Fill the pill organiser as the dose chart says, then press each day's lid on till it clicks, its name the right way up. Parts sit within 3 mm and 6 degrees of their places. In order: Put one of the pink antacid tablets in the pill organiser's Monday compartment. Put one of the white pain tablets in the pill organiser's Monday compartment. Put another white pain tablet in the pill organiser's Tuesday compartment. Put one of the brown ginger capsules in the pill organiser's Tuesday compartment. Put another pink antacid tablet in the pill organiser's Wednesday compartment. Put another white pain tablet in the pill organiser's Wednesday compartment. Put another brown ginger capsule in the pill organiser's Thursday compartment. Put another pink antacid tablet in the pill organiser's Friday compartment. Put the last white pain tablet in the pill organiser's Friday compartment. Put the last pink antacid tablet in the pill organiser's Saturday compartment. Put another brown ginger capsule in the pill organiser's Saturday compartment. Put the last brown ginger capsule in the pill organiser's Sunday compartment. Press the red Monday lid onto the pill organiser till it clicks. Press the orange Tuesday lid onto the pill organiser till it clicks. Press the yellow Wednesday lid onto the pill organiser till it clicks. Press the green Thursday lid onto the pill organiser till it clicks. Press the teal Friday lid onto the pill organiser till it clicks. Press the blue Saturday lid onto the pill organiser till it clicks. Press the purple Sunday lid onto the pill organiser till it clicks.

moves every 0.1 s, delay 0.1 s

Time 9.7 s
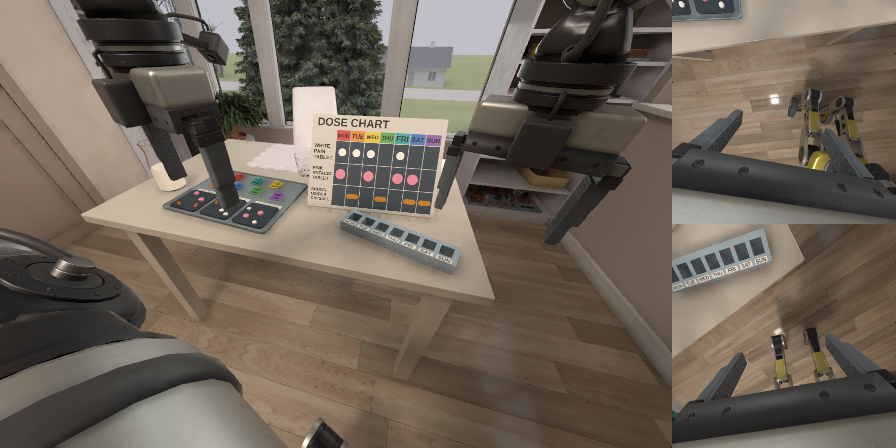C538 R549542304500600500581500441110e592500246 L458536314500600500581500441110e395493280 E535539

hold
R500497500 L500497500
R500490500e500491500 L500490500e500491500
R500482500e500482500 L500482500e500482500
R500477500e500478500 L500478500e500478500
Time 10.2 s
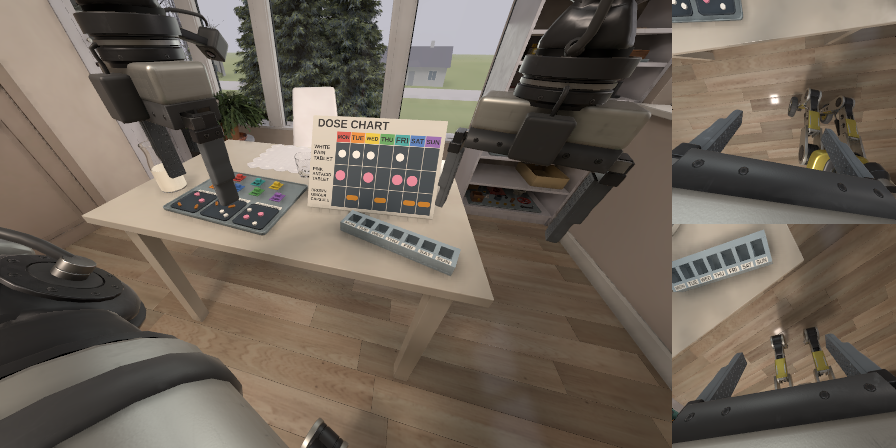C538 R549541304500600500581500441110e591500246 L458535314500600500581500441110e395492279 E535539

R500478500e500478500 L500478500e500478500
R500481500e501479500 L500480500e500479500
R500488500e501485500 L500487500e499485500
hold
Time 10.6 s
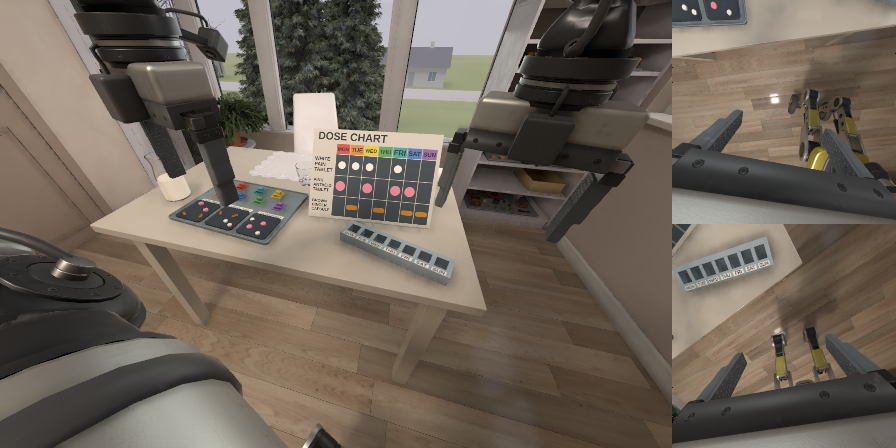C538 R549542304500600500581500442110e592500247 L458536314500600500581500441110e395493280 E535539

hold
L500500500
hold
hold
R506504493500504500500
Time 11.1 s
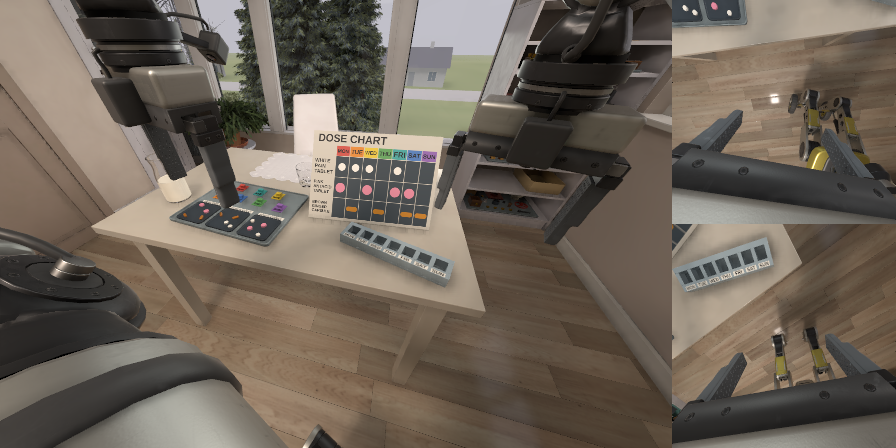C538 R549542304500600500581500441110e592500247 L458536314500600500581500441110e395493280 E535539

R514508486500509500500
R522514478500513500500
R527518472500516500500
R529519469500518500500
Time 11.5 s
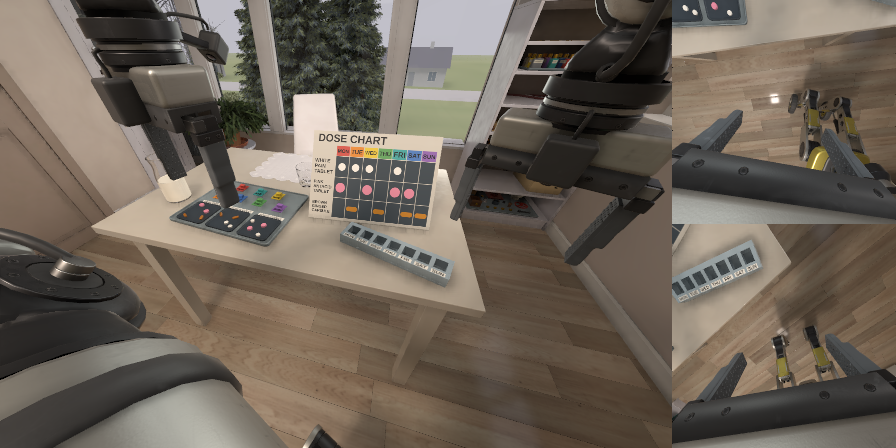C538 R556547296500600500571500430110e601502237 L458536314500600500581500441110e395493279 E535539

R530519469500519500500
R530519469499519500500e523507464
R529519470499518500500
R529518470500518500500
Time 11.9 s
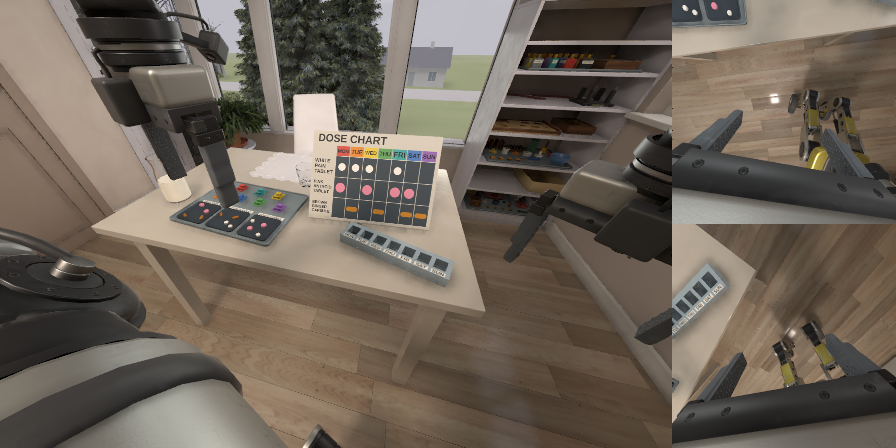C538 R569556282500600500548500412110e612506221 L458536314500600500581500441110e395493280 E535539

R529519469500518500500
R529519470499518500500
R528518472499517500500
R523514477500514500500
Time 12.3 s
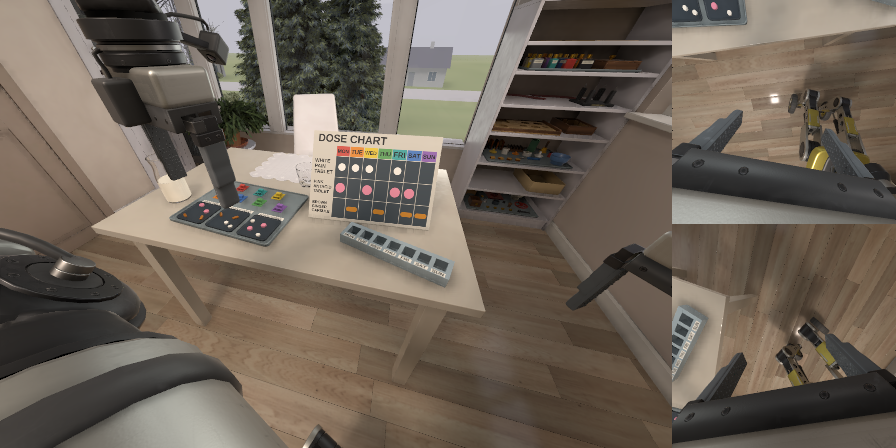C538 R582564268500600500522500402110e618513203 L458536314500600500581500441110e395493280 E535539

R516510483500510500500e503505476
R508505491499505500500
hold
hold
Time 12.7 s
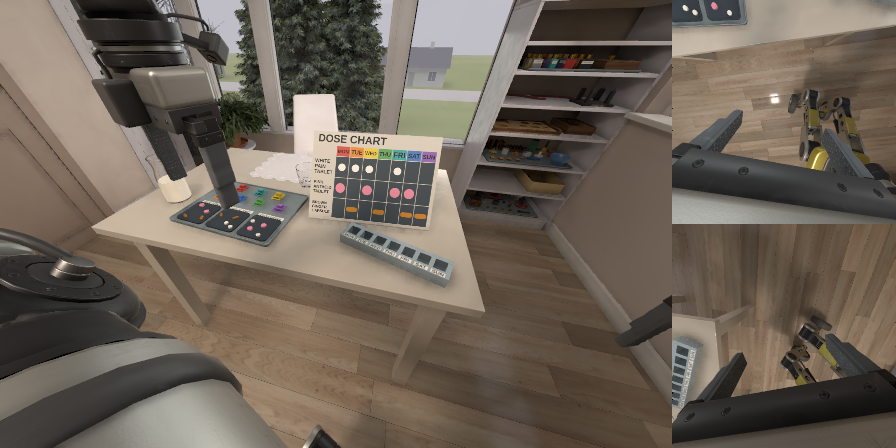C538 R588568262500600500509500400110e619515197 L458536313500600500581500441110e395493280 E535539

R500500500500500499500
hold
R500500500500500500500
B500500501
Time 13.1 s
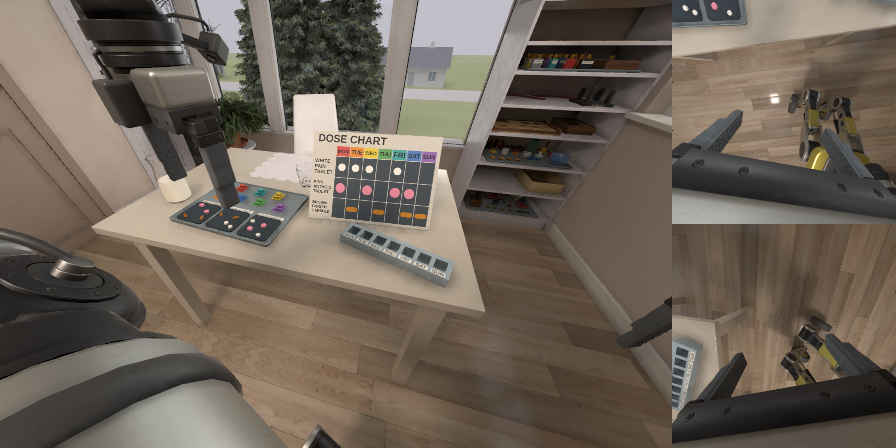C538 R588568262500600500509500400110e619515197 L458536313500600500581500441110e395493280 E535539

B496500508
B489500521
R498499500 B481499535
R498499500 L498500499 B474499548
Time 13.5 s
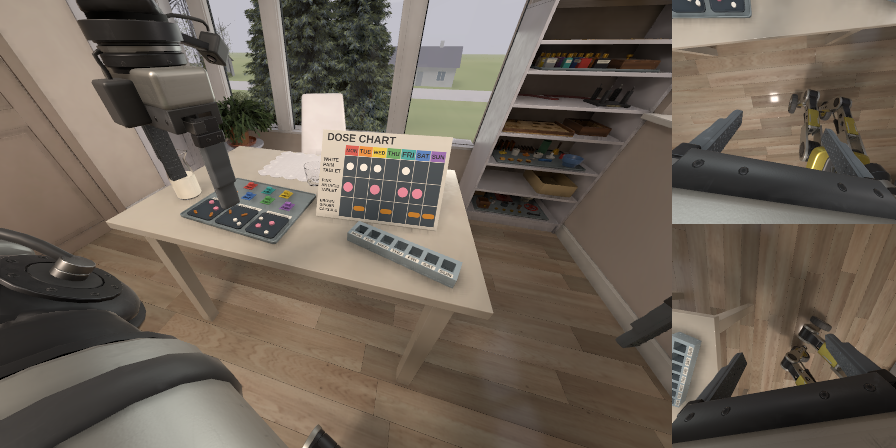C538 R588568262500600500509500400110e619515197 L458536313500600500581500441110e395493279 E535539

B469499558
L499500499 B465498565
R500500501 B463497569
R500500500 B463497570
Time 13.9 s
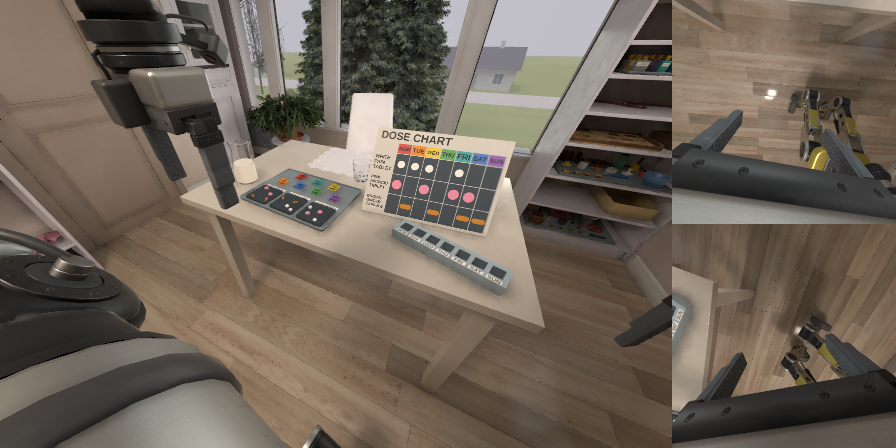C538 R588568262500600500509500400110e619515197 L458536313500600500581500441110e395493279 E535539

B465498567
B468498561
B473499553
B479499542
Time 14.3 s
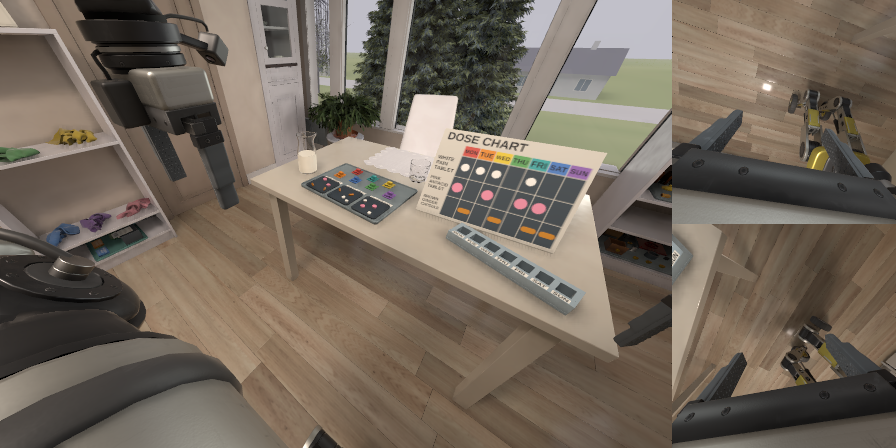C538 R588568262500600500509500400110e619515198 L458536313500600500581500441110e395493280 E535539

B486499528
R501500500 B493500513
R502500499 L502500501 B500500505
B504500507
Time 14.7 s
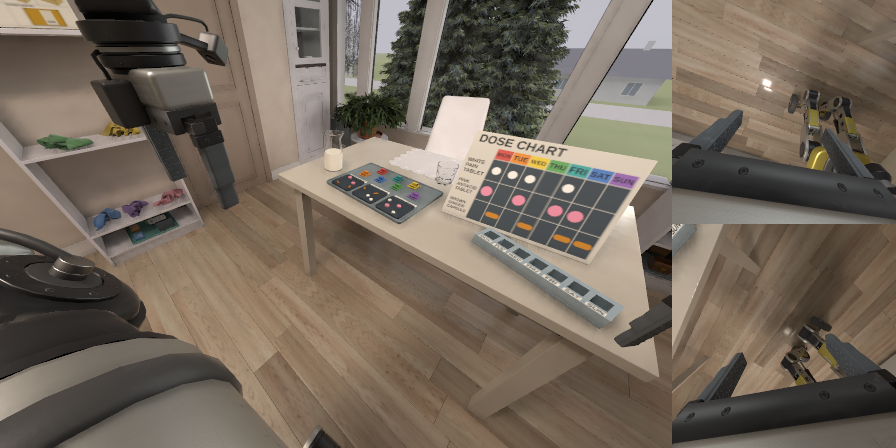C538 R588568262500600500509500400110e619515197 L458536314500600500581500441110e395493280 E535539

B507500514
B510500522
R499500501 L499500500 B513501529
B516501536
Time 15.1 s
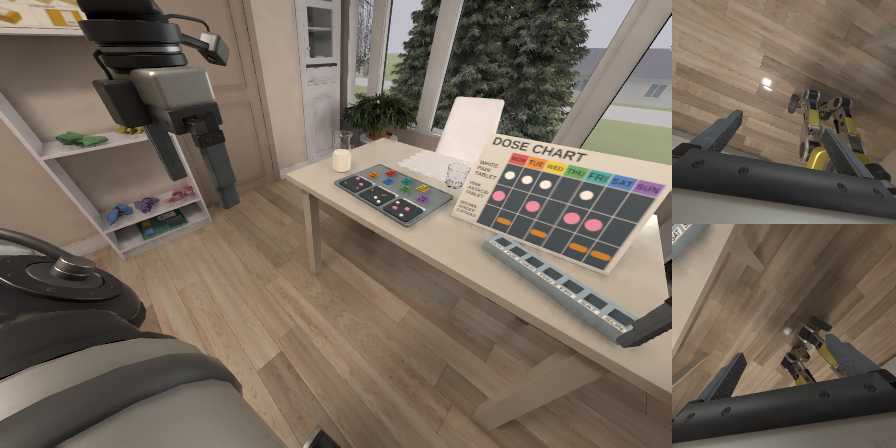C538 R588568262500600500509500400110e619515197 L458536314500600500581500441110e395493280 E535539

B518501542
B521501548
B523501553
R500501501 B526501559
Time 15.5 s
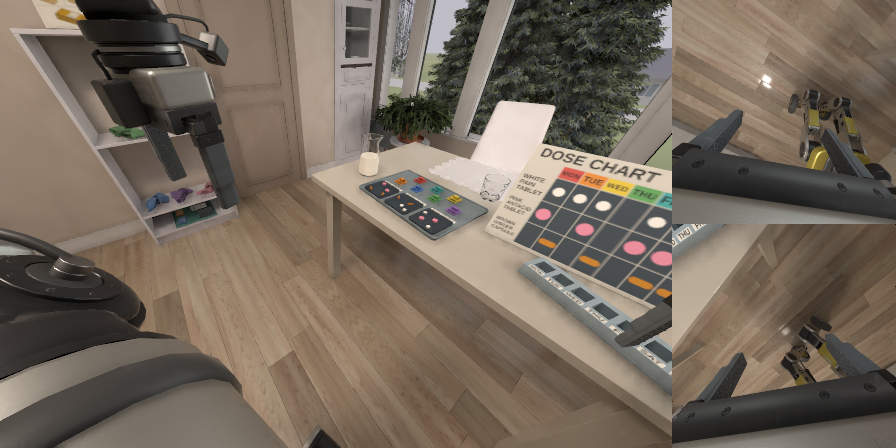C538 R588568262500600500509500400110e619515197 L458536313500600500581500441110e395493279 E535539

L499500500 B528501564
B530502568
B531502571
B533502574
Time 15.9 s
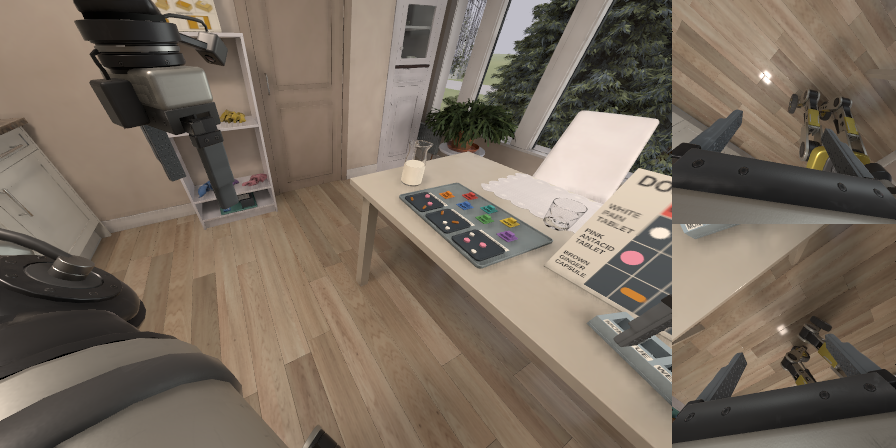C538 R588568262500600500509500400110e619515197 L457536313500600500581500441110e395493279 E535539

B534503577
B535503579
R499499501 B536503581
B536503582
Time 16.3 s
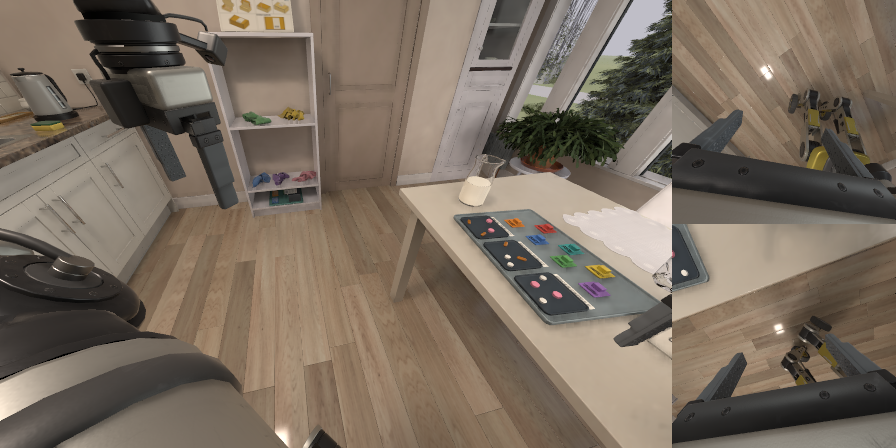C538 R588568262500600500509500400110e619515198 L457536313500600500581500441110e395493279 E535539

B536503582
B536502581
B535502580
B534503578
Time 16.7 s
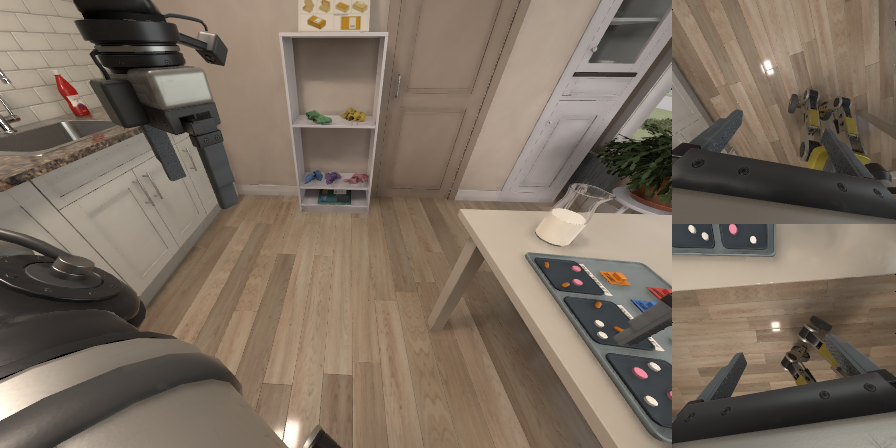C538 R588568263500600500509500400110e618515198 L457536313500600500581500441110e395493279 E535539

B534503576
B533502573
B531502570
B529502566
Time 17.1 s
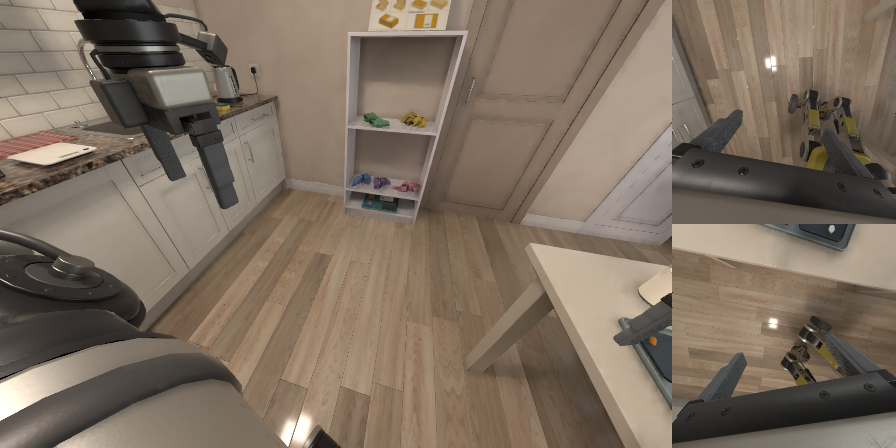C538 R587568263500600500509500400110e618515198 L457536313500600500581500441110e395493279 E535539

B527501562
B525501557
B523501551
R500500499 L500500500 B520501545
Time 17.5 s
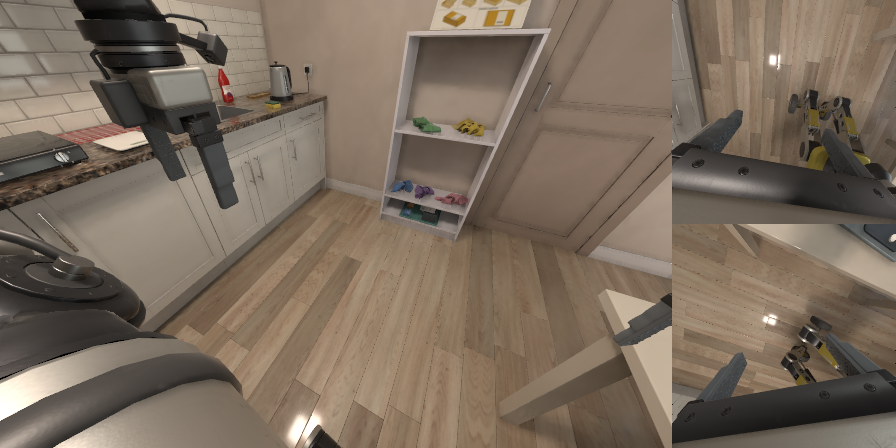C538 R588568262500600500509500400110e619515198 L457536313500600500581500441110e395493279 E535539

B517501540
B514501533
B512500526
B509500520
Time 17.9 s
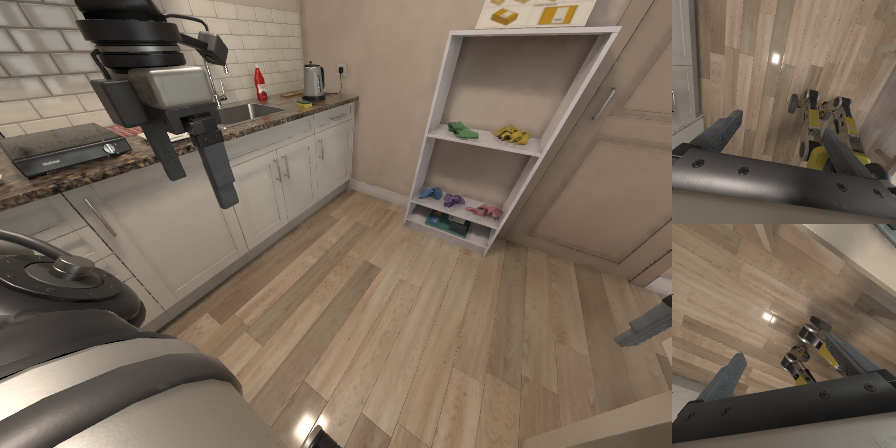C538 R588568262500600500509500400110e619515197 L458536313500600500581500441110e395493279 E535539

L501500500 B506500513
R500500499
B501500498
B504500491
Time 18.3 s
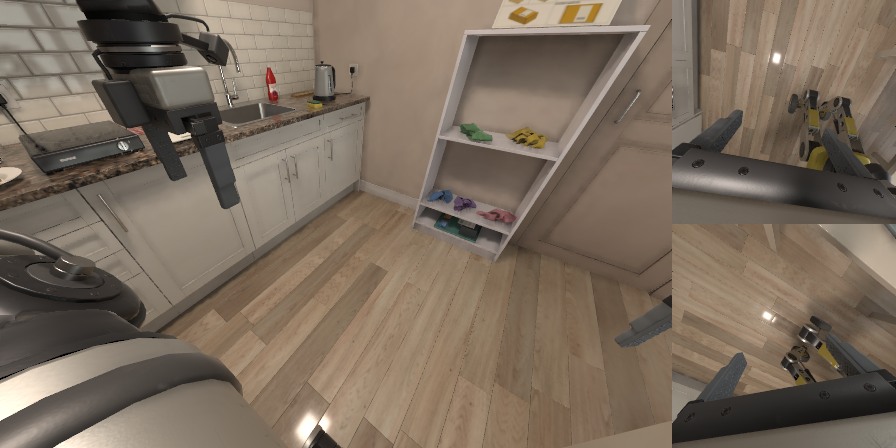C538 R588568262500600500509500400110e619515197 L458536314500600500581500441110e395493280 E535539

B509500483
B513499475
R501500500 L501500501 B516499468
B519499461
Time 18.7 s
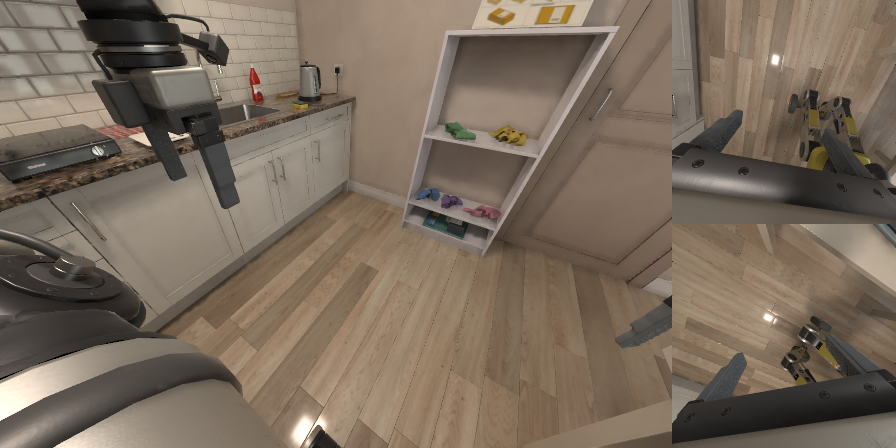C538 R588568262500600500509500400110e619515197 L458536314500600500581500441110e395493280 E535539

L501500500 B522499455
B525499449
L501500500 B528499443
B531499437
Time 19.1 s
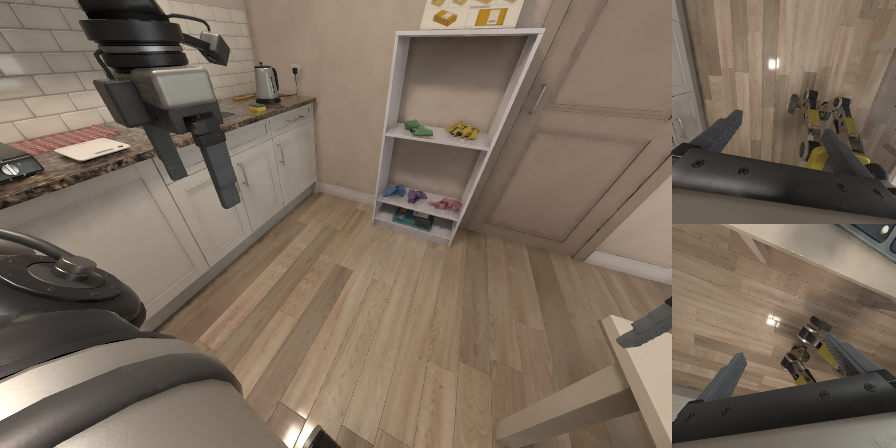C538 R588568262500600500509500400110e619515197 L458536314500600500581500441110e395493280 E535539

B533498432
R501501499 B535497428
B537497426
L501500500 B538498423
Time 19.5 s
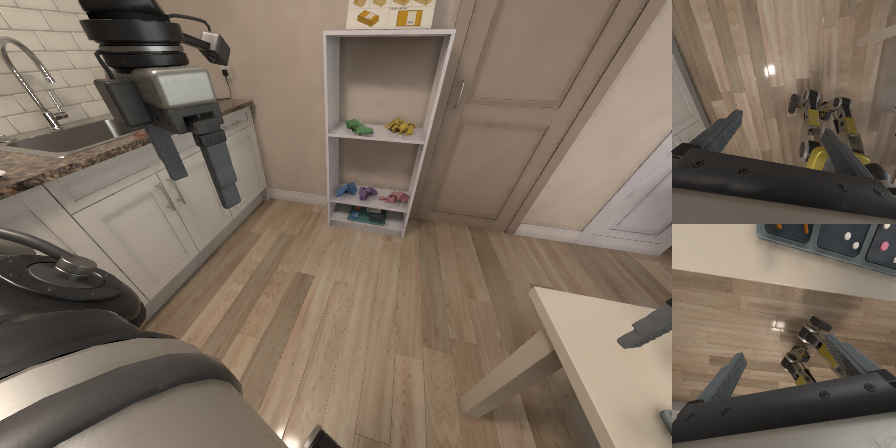C538 R588568262500600500509500400110e619515197 L458536314500600500581500441110e395492280 E535539

B539497421
B539497419
B539497419
B540497419
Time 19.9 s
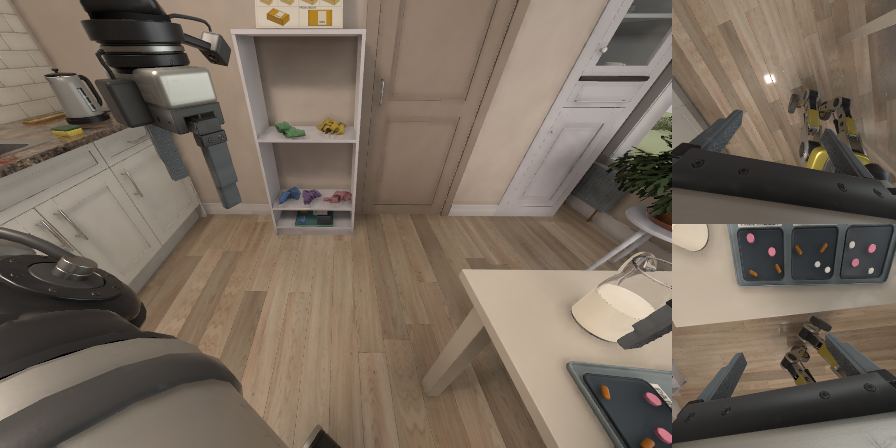C538 R588568262500600500509500400110e619515196 L458536314500600500581500441110e395492280 E535539

B540497420
B538497421
B537497424
B536498427
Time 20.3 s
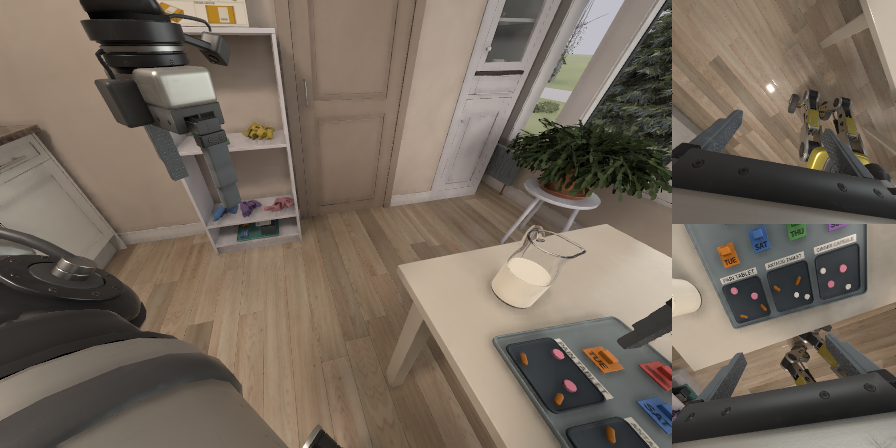C538 R588568262500600500509500400110e619515196 L458536314500600500581500441110e396492280 E535539

B534498431
B532498435
B529498440
B526499445
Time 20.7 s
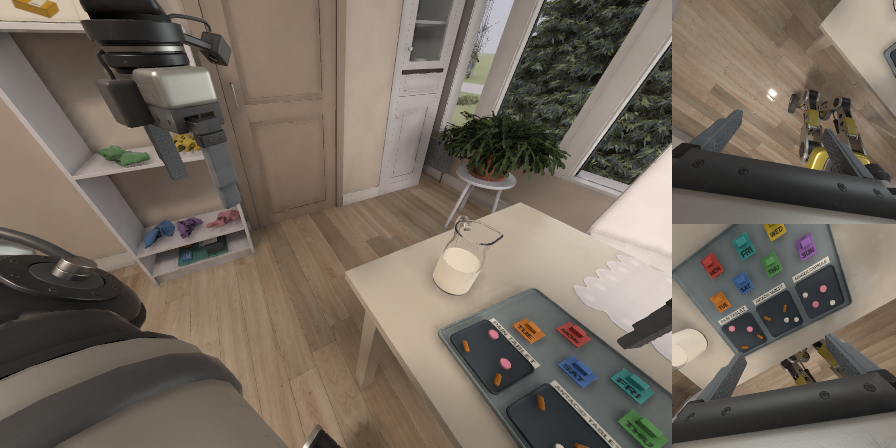C538 R588568262500600500509500400110e619515196 L458536314500600500581500441110e395492280 E535539

R499499500 B524499451
B521499458
R500500501 L499500500 B517499465
B514500471
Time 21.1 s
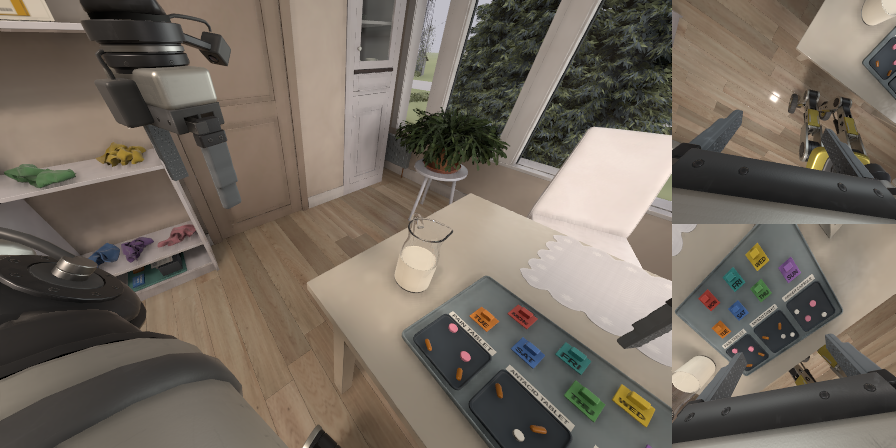C538 R588568262500600500509500400110e619515197 L458536314500600500581500441110e395492280 E535539

B511500478
B507500486
L500500499
R499500500
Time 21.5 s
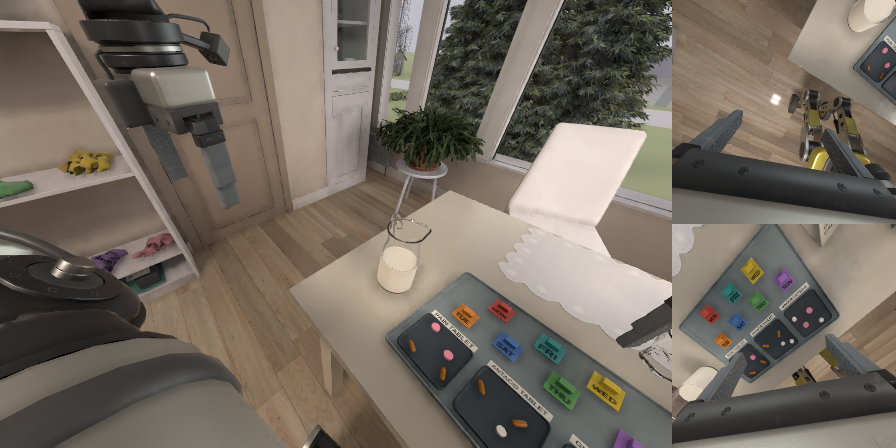C538 R588568262500600500509500400110e619515197 L458536314500600500581500441110e395493280 E535539

hold
hold
L500500500
hold
hold
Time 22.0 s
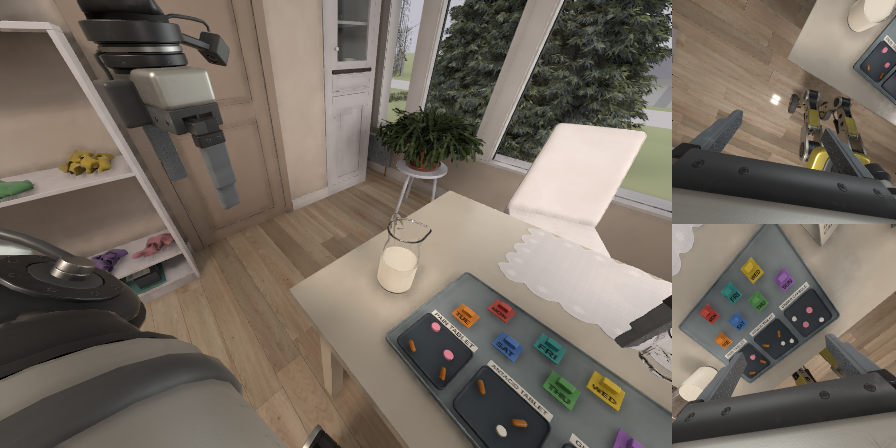C538 R588568262500600500509500400110e619515197 L458536313500600500581500441110e395493280 E535539

hold
E496500
E479502
E453504
E421507
E391509
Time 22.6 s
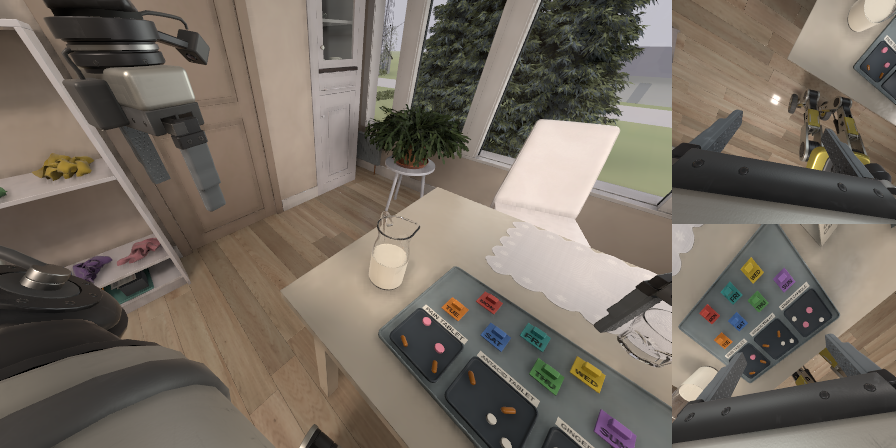C538 R583568273500600500521500402110e622515212 L448536308500600500587500452110e390493267 E528539

E367511
E352513
E345514
E348513
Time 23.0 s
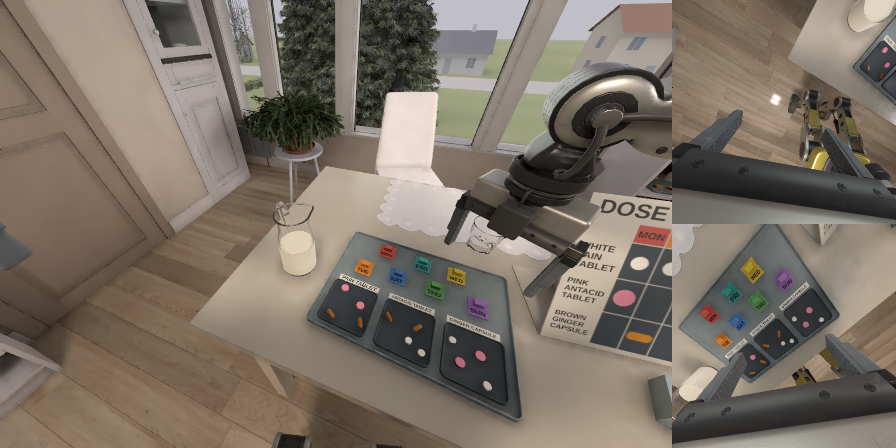C541 R545567311500600500571500430110e610514282 L412535267500600500600500507110e386491201 E495542

E360512
E381510
E409508
E443505
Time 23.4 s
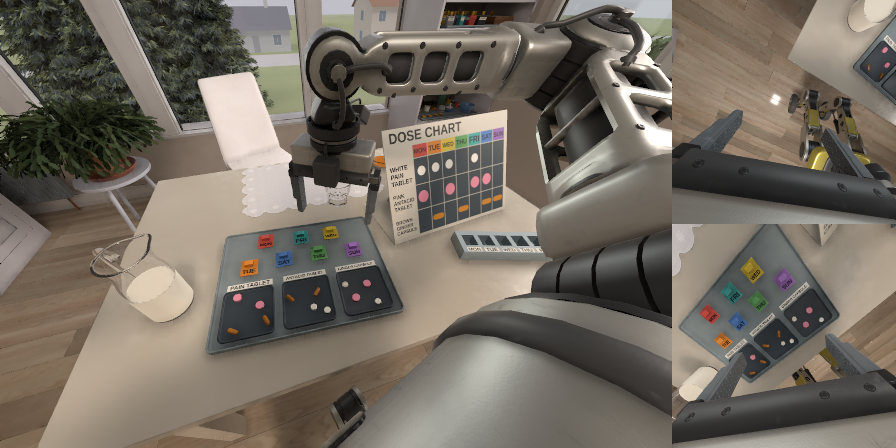C544 R490566323500600500598500482110e561512335 L406534211500600500578500562110e421490142 E460545

hold
hold
hold
hold
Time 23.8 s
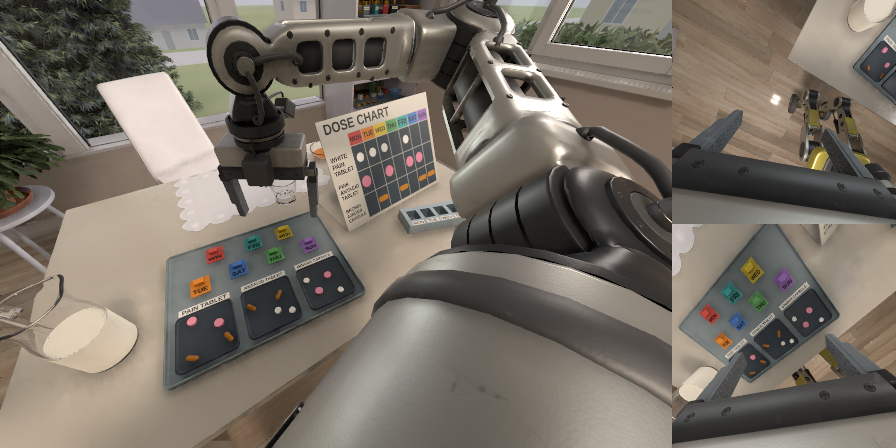C545 R476565321500600500600500496110e545512343 L409533198500600500568500573110e435490132 E452546

hold
hold
R508500495500500500460
R517502488500501500460
R525509482500502500460
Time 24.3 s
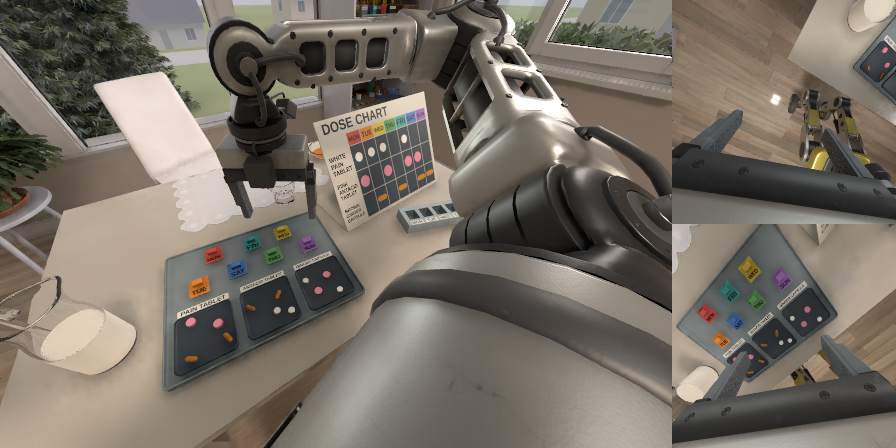C545 R480566318500600500600500496070e548513343 L409534198500600500568500573110e435490132 E452546

R529519480500502500460
R523534484500503500470
R514546490500503500500
R508551495499503500500e500517501
